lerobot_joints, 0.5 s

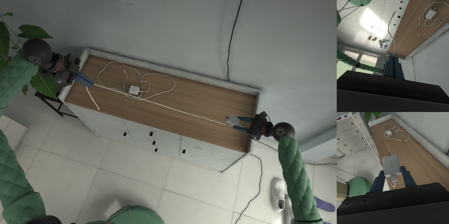R joints 81 72 -74 97 136 -64 119, 781 -408 981, 19 82 -55, 97 -22 0, 44. L joints 99 56 -58 106 122 -93 -21, 662 234 1248, 7 -57 -82, 99 12 0, 2. Torso joints 506. Camera 321 -218 2011, 37 14 -92, 29 -96 -2
{"right_j1.pos": 81.5, "right_j2.pos": 72.4, "right_j3.pos": -74.5, "right_j4.pos": 97.3, "right_j5.pos": 135.9, "right_j6.pos": -64.3, "right_j7.pos": 118.9, "right_grip.pos": 40, "left_j1.pos": 98.8, "left_j2.pos": 55.9, "left_j3.pos": -58.2, "left_j4.pos": 106.2, "left_j5.pos": 122.4, "left_j6.pos": -92.9, "left_j7.pos": -20.6, "left_grip.pos": 2, "t1.pos": 506.0}

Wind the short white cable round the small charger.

{"right_j1.pos": 83.7, "right_j2.pos": 69.7, "right_j3.pos": -77.9, "right_j4.pos": 100.4, "right_j5.pos": 125.9, "right_j6.pos": -64.1, "right_j7.pos": 126.3, "right_grip.pos": 31, "left_j1.pos": 106.4, "left_j2.pos": 49.4, "left_j3.pos": -58.8, "left_j4.pos": 100.0, "left_j5.pos": 124.5, "left_j6.pos": -96.3, "left_j7.pos": -16.4, "left_grip.pos": 3, "t1.pos": 505.8}
